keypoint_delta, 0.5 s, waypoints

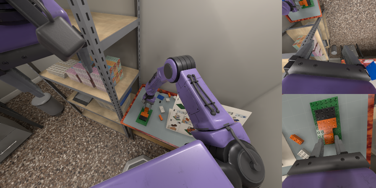R 54 699 414, -11 97 -23, -92 0 40, 38. L -168 136 159, -22 96 20, -69 -1 -73, 94. Base. Camera 756, 0 78 63, 100 0 0

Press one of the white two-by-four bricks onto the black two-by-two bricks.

R609453577535506547516506497 L500500500
